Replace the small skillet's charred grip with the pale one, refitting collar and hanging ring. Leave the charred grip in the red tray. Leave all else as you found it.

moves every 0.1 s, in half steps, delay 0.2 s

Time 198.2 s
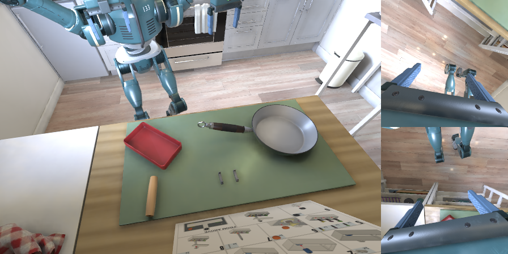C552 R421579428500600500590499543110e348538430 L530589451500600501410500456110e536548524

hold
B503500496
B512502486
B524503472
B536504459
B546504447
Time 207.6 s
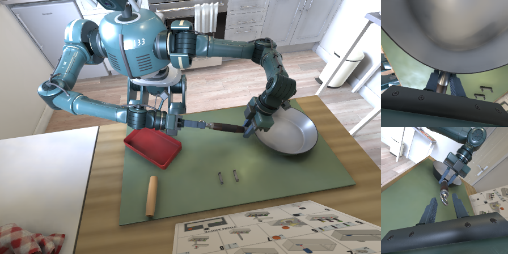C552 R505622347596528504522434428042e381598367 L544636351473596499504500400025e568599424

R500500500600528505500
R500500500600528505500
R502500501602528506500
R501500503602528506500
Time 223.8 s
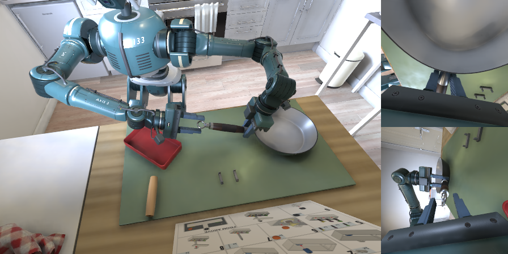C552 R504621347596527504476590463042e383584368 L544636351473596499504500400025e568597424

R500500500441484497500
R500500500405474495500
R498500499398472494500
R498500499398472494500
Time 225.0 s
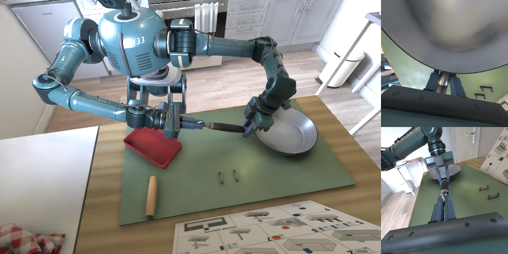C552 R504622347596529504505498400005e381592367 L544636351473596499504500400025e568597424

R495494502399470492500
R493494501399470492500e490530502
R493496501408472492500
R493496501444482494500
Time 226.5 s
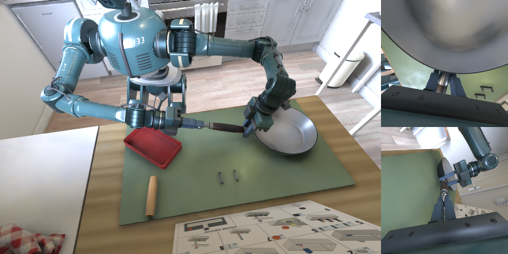C552 R504621347596528503528406484005e380603368 L544636351472596499504500400025e568598424

R497498503548512500537
R495498502590522503500
R496498500602528506500
R500500500602528506500
R502500501602528506500
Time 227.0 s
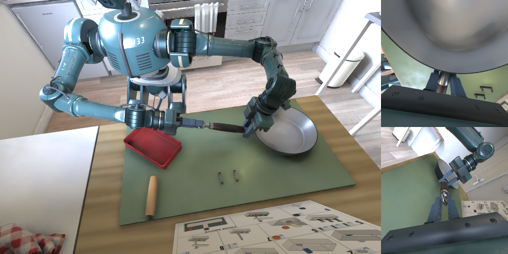C552 R504621348596527504527412461015e379601368 L544636351473596499504500400025e568598424

R502502501602528506500
R502500501600528505500
R501500503600528505500
R501500503601528508500e506466500 Le500500500
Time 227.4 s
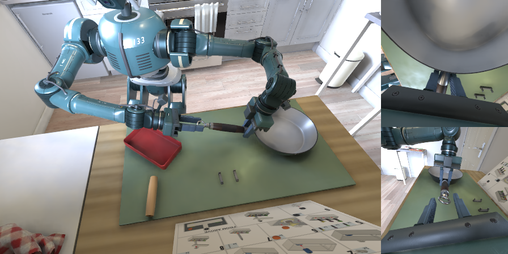C552 R503621347596527504512475404042e380595367 L544636351473596499504500400025e568598424

R500500500601528508500
R501500498600528505500
R500502500600528505500
R502500501600528505500
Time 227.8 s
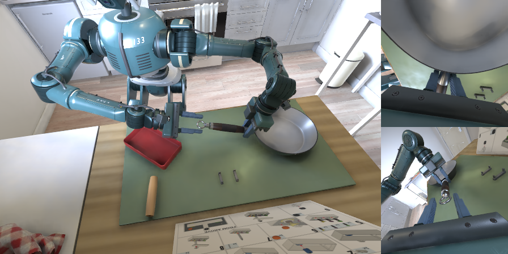C552 R504621348596528504493539408042e381589367 L544636351473596499504500400025e568598424

R502500501599528507460
R502500501601528508460e514468504
R502502501587524504464
R500500500517504501500
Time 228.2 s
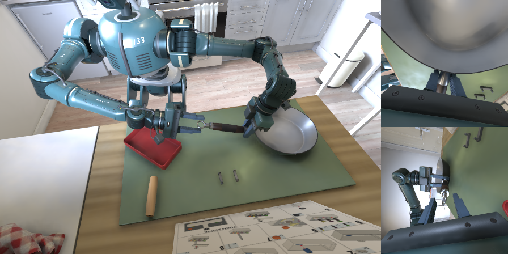C552 R504621347596527504476590463041e382585367 L544636351473596499504500400025e568598424

R500500500441484497500
R499500497405474495500
R498500499398472494500
R498500499398472494500
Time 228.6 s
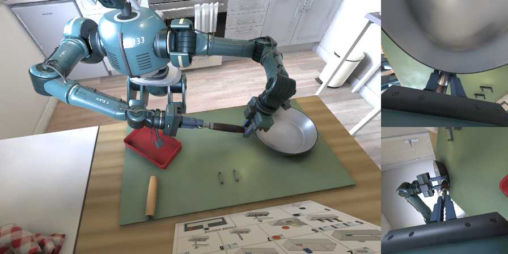C552 R504621348596528504473595488006e383584368 L544636351473596499504500400025e568597424

R498498499399472492500e494522498
R498498499399472492500
R500498500399472492500
R500498500398472494500
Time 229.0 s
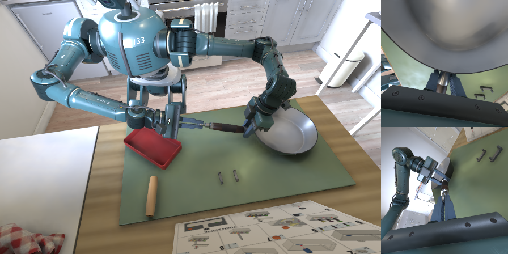C552 R504621348596528504486560421005e382588367 L544636351473596499504500400025e568597424

R500498500401472493500
R500496500401472493500
R500496500399472492500
R497496501399470492500
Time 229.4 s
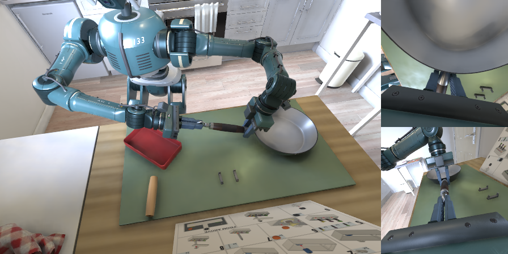C552 R504621347596528504507489401005e380593367 L544636351473596499504500400025e568598424

R497498501401470493500e495526502
R497498501401472493500
R497496501407474494500
R497498501441482497500
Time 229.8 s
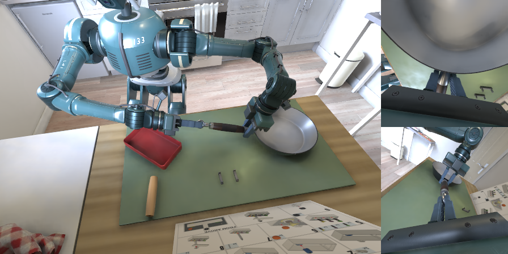C552 R503621347596528504525425439005e379599367 L544636351473596499504500400025e568598424

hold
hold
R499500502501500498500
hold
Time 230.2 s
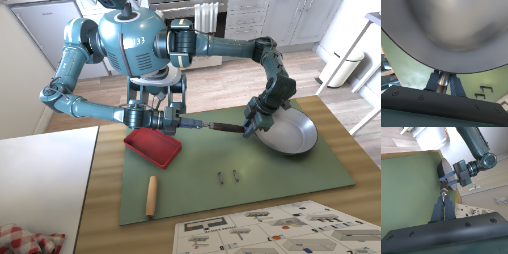C552 R503621347596528504528406482005e379603368 L544636351473596499504500400025e568598424

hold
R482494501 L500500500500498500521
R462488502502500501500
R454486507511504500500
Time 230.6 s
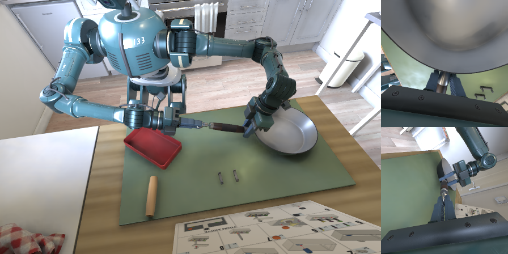C552 R503621347596527504528406481005e379603368 L544636351473596499504500400025e568598424

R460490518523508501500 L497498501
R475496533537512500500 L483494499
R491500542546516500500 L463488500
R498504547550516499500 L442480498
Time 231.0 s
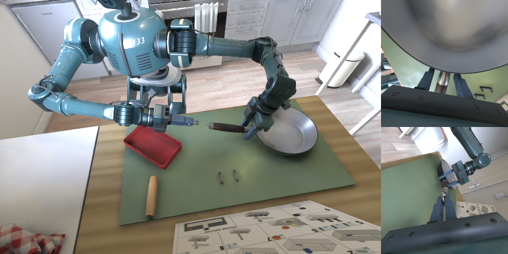C552 R494619349596527503527408473008e370599368 L544636351473596499505500400046e568598424

R500504548550516499500 L427474498
R500504546550516499500 L416470497
R500504548551518502500 L412470498
R498504547551518502500 L417472496
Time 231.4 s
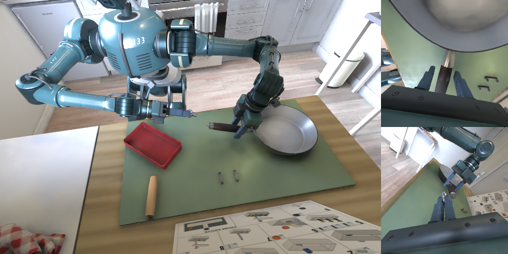C552 R493619359597526501521424439005e367590368 L532632350473596499505500400046e568595421

R498504547549518501500 L427476498
R500504546550516499500 L446480499
R500504546550516499500 L464486498
R498504545548516500500 L481494499
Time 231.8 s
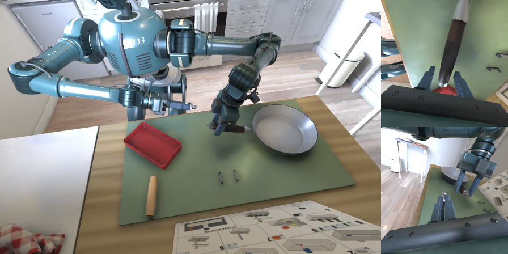C552 R493620369596526497511452413005e369580368 L515626349473596499505500400046e567589414

R498502540543514501500
R499502532534512501500e509504499
R500500520522508500500e507508499
R500500511512504498500e503504499
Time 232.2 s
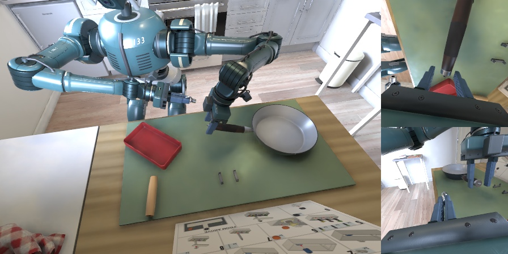C552 R493621378596527495499486401005e371577369 L510625349473596499505500400046e566587411

Re500502500
hold
hold
L501498498500500500494
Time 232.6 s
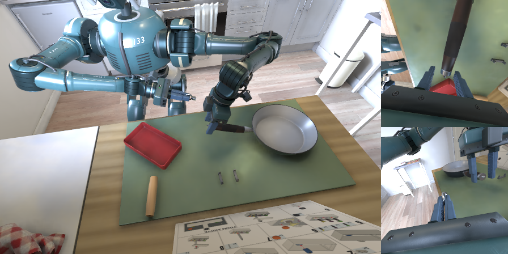C552 R493621381596527494495497400005e372578368 L510625349473596499505500400046e566587411

L502498496500500500460
L501498498500500500460
L500500500500500500463
L500500500
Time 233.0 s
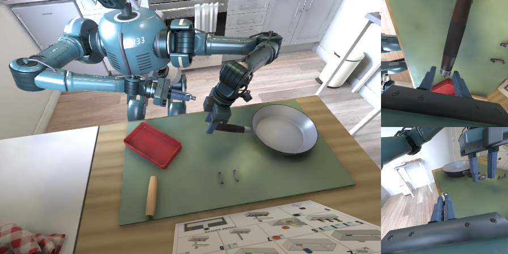C552 R493621381596527494495497400005e372578368 L510624349473596499505500400037e566586411

hold
hold
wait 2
L485496500
L470492498
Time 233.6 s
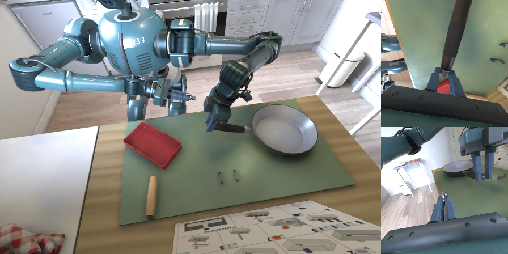C552 R493621381596527494495497400005e372578368 L510624349473596499505500400023e566586411

R500500500 L464490498
L463494500501500498500e493476482
L463514500500498489500
L462532497500498480500
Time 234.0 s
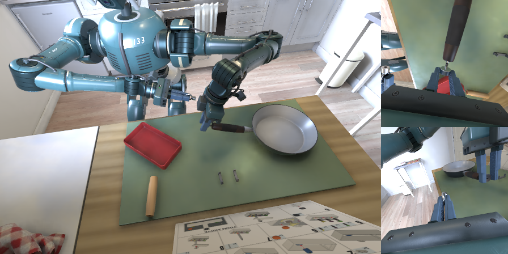C552 R493621381596527494495497400005e372578368 L505623348473596499505500400023e565584408

L462548497503500473500
L462554497502500470500
L468554499501500477500
L478550500501500483500
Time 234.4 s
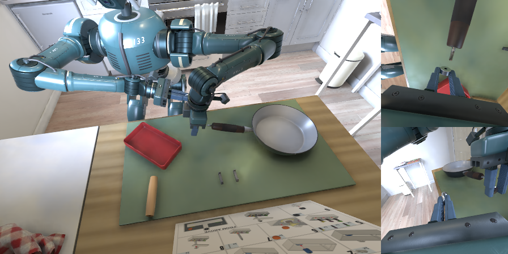C552 R493621381596527494495497400005e372578368 L496631348489599500505501400023e560577399

L491540501e480494474
L498526499e491500490
L500514500e497504497
L500510500e500502500
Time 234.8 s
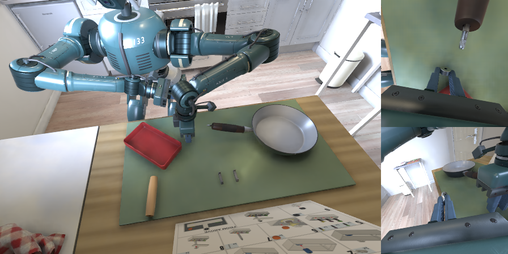C552 R493621381596527494495497400005e372578368 L492640348500600500505500400023e554574389

hold
hold
hold
L500500500
hold
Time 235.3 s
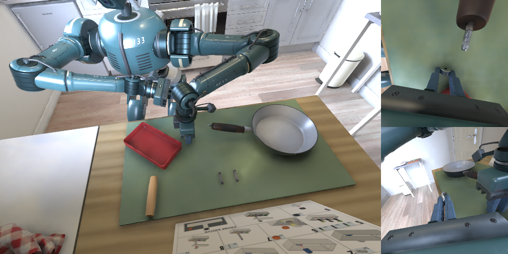C552 R493621381596527494495497400005e372578368 L492642348500600500505500400023e554574389

hold
hold
L500500500500500500517
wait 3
L500494500500500500506
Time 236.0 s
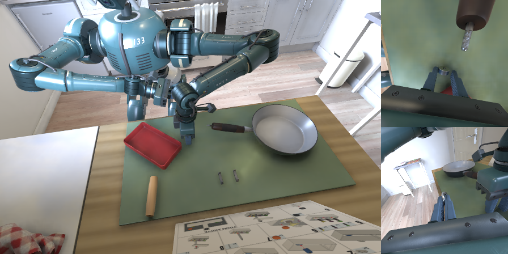C552 R493621381596527494495497400005e372578368 L492642348500600500505500400036e554574389

L501478498
L507460499498500504500
L521444502499500513500
L535438504499500523500
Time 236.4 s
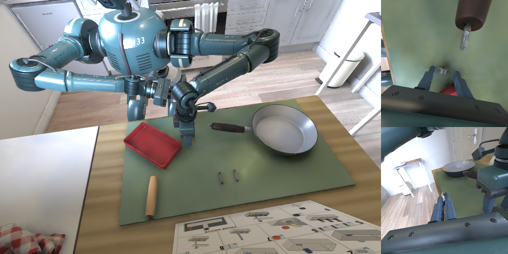C552 R493621381596527494495497400005e372578368 L492640348500600500505500400046e554573389

L547440502498500530500
L558452502498500530500
L573474502499500523500
L583496504500500515500
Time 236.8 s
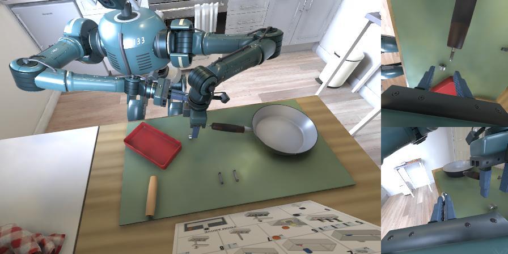C552 R493621381596527494495497400005e372578368 L499627348484599499505500400046e561578401

L581516504
L568524503
L551520502
L532512502
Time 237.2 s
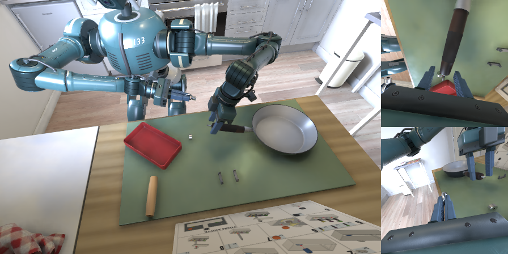C552 R493621381596527494495497400005e372578368 L515625349472596498506500400046e567589414

L514504502
hold
L500500500
hold
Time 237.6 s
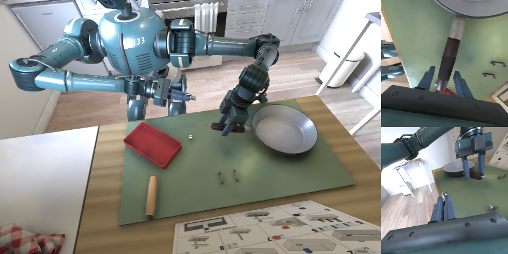C552 R493621381596527494495497400005e372578368 L523628350472596499505500400046e567592418

L498500499500500500497
L500500500500500500497
L501500498500500500460
L501500498500500500460
L500500500500500500466
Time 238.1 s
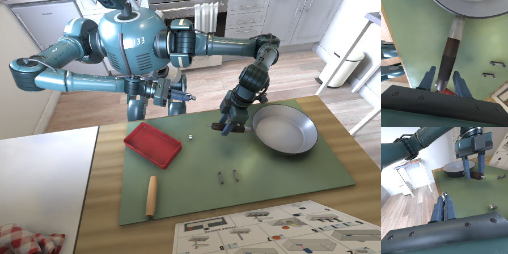C552 R493621381596527494495497400005e372578368 L523628350472596499505500400043e567592417

hold
hold
hold
hold
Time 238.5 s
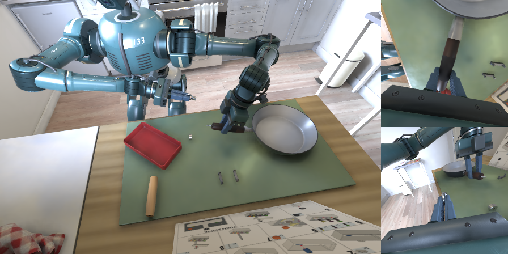C552 R493621381596527494495497400005e372578368 L523628349472596499505500400025e567592417

hold
L487496499
L472490499
L455486498
L445484496
L441482497
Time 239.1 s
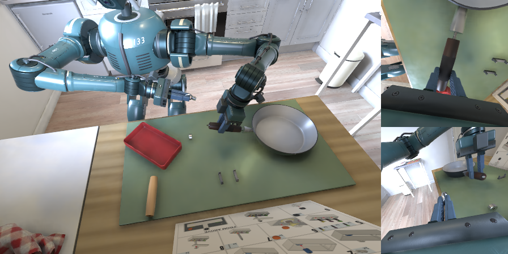C552 R493621381596527494495497400005e372578368 L519627349472596498506500400025e567591416

L436482497e489466469
L434482498
L434480496
L436482497
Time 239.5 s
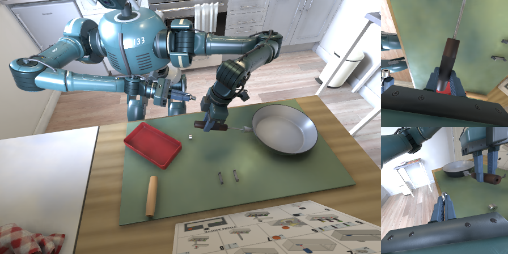C552 R493621381596527494495497400005e372578368 L506623348473596498506500400025e565585410

L436482497
L434482496500502500500
L434488496499504497500
L430504492499510491500e456452445
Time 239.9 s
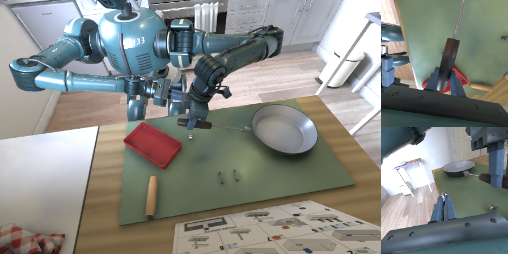C552 R493621381596527494495497400005e372578368 L492619348473596498505500400025e561577401

L423520487498518484500
L416530484498524480500
L416534484499524478500
L422534485498524480500
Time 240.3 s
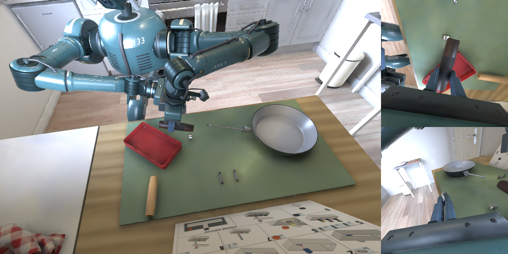C552 R493621381596527494495497400005e372578368 L478620346479598500498499400025e551567389

L427530487497522481500
L446522490497516486500e426480458
L464514493498510490500
L483506495
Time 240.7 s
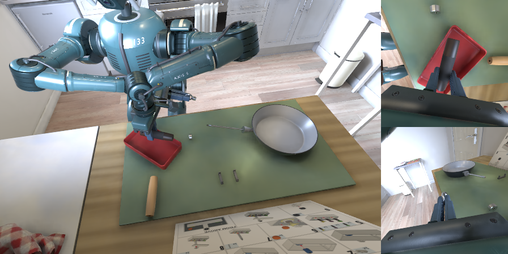C552 R493621381596527494495497400005e372578368 L459628343497600501478500402025e531561372

L494502498500502500500
hold
hold
L497520503
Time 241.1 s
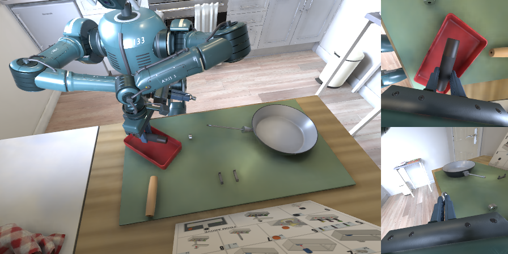C552 R493621381596527494495497400005e372578368 L456629342500600500475500403025e524559369

L492542503
L493548501
L496540500
L497526501
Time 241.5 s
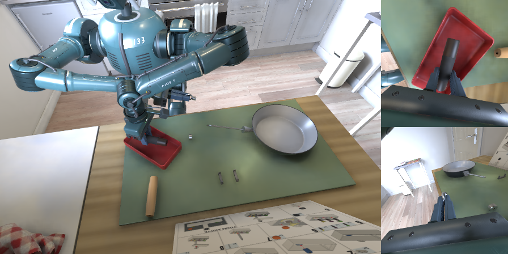C552 R493621381596527494495497400005e372578368 L455635342500600500475500403025e524561367

L500516500500500500513
L500508500
hold
L500500500
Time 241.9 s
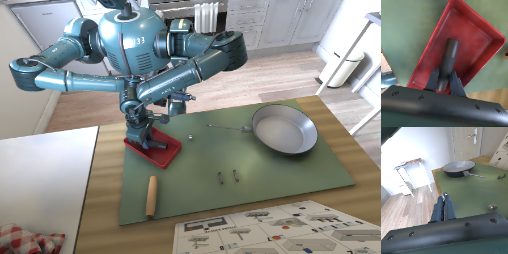C552 R493621381596527494495497400005e372578368 L454640342500600500475500403030e523563366

hold
hold
hold
hold
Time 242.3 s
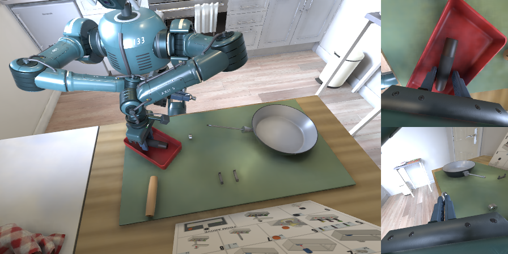C552 R493621381596527494495497400005e372578368 L454640342500600500475500403038e523564366

hold
hold
L500478500
L501454498500502500508
L503438488498508499500
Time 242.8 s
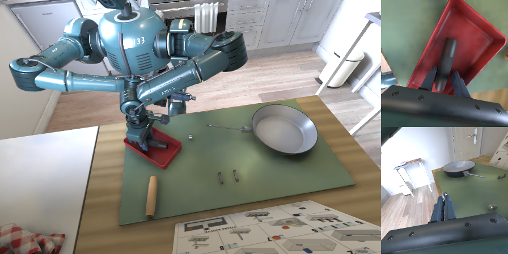C552 R493621381596527494495497400005e372578368 L454640342500600500475500403038e523564366

L504434476498518499500e499474513
L508450456500532500500
L511470437500544500500
L513490427501550498500
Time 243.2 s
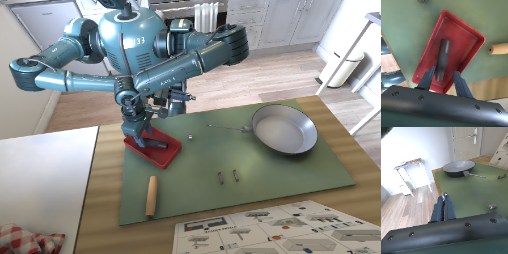C552 R493621381596527494495497400005e372578368 L455628340500600500468499405046e523559368

L514500426500552500500
L513506427500552500500
L513512427498552499500
L513514427498552499500e473520482
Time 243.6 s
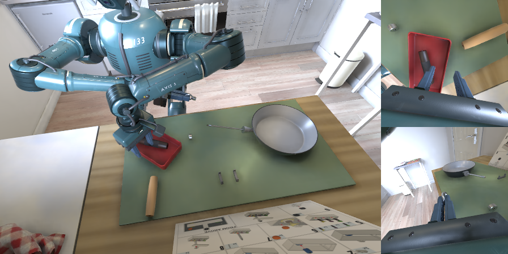C552 R493621381596527494495497400005e372578368 L458625325500600500438500422046e521563365

L515514428498552499500e469520481
L513512427498552499500e467522482
L512512429500552500500
L512512429500550500500
